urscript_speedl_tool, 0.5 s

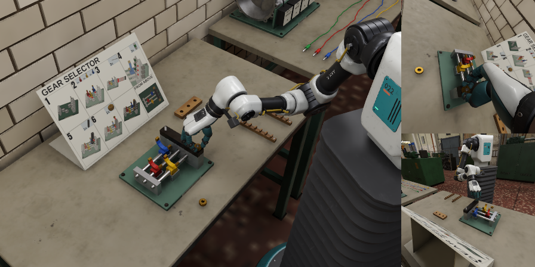R -2 992 903, 0 100 0, -98 0 -22, 14, tips 12 27 124, 25 54 125, 5 59 125, -10 42 56, -22 42 51. Base. Camera 1954, 1 72 69, 100 -1 0

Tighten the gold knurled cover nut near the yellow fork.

speedl(in_tool([-0.003, 0.000, 0.000, 0.00, 0.00, 0.16]), a=5)
rq_move(254)
set_thumb([0.003, 0.000, 0.000])
set_index([0.000, 0.000, 0.000])
set_middle([0.000, 0.000, 0.000])
set_ring([0.000, 0.000, 0.000])
set_little([-0.001, 0.000, -0.002])
set_base([0.000, 0.000, 0.000])
